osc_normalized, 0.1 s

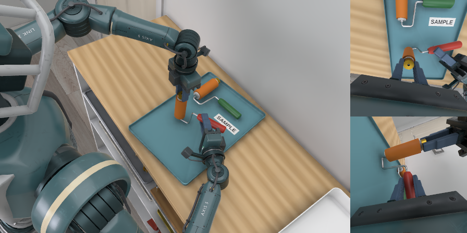R 519 -178 78, 67 74 -5, 7 0 100, 24. L 510 -85 144, 2 0 -100, -32 -95 -1, 25. Base. Camera -28 -450 908, 48 34 -81, 64 -76 6

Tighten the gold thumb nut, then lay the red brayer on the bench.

[0.000, 0.000, 0.000, 0.000, 0.000, 0.000, 0.98, -0.001, 0.000, -0.002, 0.005, 0.001, -0.337, 0.62, 0.000, 0.000, 0.000]
